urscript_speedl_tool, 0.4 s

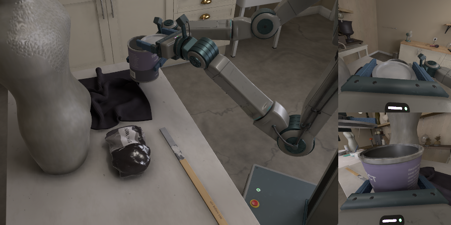R -94 611 948, -48 18 -86, -87 0 49, 106. L -50 481 899, -71 13 69, 70 0 72, 103. Camera 756, 0 67 74, 100 -1 0

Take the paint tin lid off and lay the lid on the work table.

speedl(in_tool([0.001, -0.001, 0.000, 0.00, 0.00, 0.00]), a=5) # right
rq_move(51) # right
speedl(in_tool([-0.151, -0.026, -0.128, 0.01, -0.38, -0.01]), a=5) # left
rq_move(51) # left
